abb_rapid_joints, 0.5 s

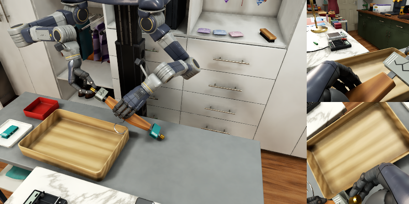R joints 20 85 -79 95 76 -76 145, 481 80 215, -1 83 -56, 46 -50 -74, 9, tips 14 34 124, 23 57 124, 5 58 125, -10 42 56, -22 42 51. L joints 80 44 -75 103 79 -62 9, 484 200 143, 2 -63 -78, -98 15 -14, 40, tips 15 -19 124, 21 -74 125, 4 -75 125, -13 -74 121, -27 -70 109. Torso joints 622. Base. Camera 1142 561 743, -75 -24 -61, -31 95 0
T_ROB_R: MoveAbsJ [19.5,84.6,-79.1,94.8,75.9,-76.3,144.6], vmax, fine, tool0;
T_ROB_R: g_MoveTo 8.5;
T_ROB_R: Set_thumb [14.0,33.9,123.5];
T_ROB_R: Set_index [23.5,57.1,124.2];
T_ROB_R: Set_middle [5.3,57.8,125.4];
T_ROB_R: Set_ring [-10.2,41.6,56.4];
T_ROB_R: Set_little [-22.0,42.3,51.2];
T_ROB_L: MoveAbsJ [79.7,44.5,-75.1,103.5,79.3,-62.1,8.7], vmax, fine, tool0;
T_ROB_L: g_MoveTo 39.9;
T_ROB_L: Set_thumb [15.3,-19.3,124.5];
T_ROB_L: Set_index [21.2,-73.6,125.4];
T_ROB_L: Set_middle [4.3,-74.8,125.0];
T_ROB_L: Set_ring [-12.6,-73.6,121.3];
T_ROB_L: Set_little [-27.2,-70.1,109.4];
Set_torso [622.2];
Set_base [0.0,0.0,0.0];

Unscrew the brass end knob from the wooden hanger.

T_ROB_R: MoveAbsJ [26.5,82.8,-85.7,105.6,58.1,-61.1,133.2], vmax, fine, tool0;
T_ROB_R: g_MoveTo 0.0;
T_ROB_R: Set_thumb [13.1,47.8,118.7];
T_ROB_R: Set_index [22.4,52.3,122.4];
T_ROB_R: Set_middle [5.5,48.8,121.5];
T_ROB_R: Set_ring [-10.2,43.6,55.4];
T_ROB_R: Set_little [-21.7,42.4,51.0];
T_ROB_L: MoveAbsJ [79.6,44.7,-74.9,103.6,79.5,-62.3,9.2], vmax, fine, tool0;
T_ROB_L: g_MoveTo 25.4;
T_ROB_L: Set_thumb [16.6,-58.6,110.4];
T_ROB_L: Set_index [20.0,-51.5,119.4];
T_ROB_L: Set_middle [4.3,-62.1,121.2];
T_ROB_L: Set_ring [-12.2,-68.6,120.4];
T_ROB_L: Set_little [-27.7,-68.0,109.2];
Set_torso [620.6];
Set_base [-0.1,0.1,0.0];
